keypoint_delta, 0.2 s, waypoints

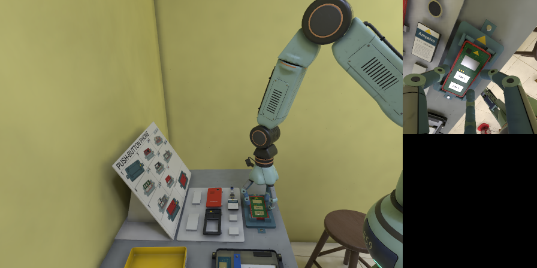R 184 530 737, 0 100 0, 99 0 -10, 58, tips 0 -50 147, 26 16 147, -26 17 147. Base. Camera 573, -2 34 94, 100 6 0

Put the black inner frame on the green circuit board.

R501491500469500503531500497t500493500i518510499m482510499
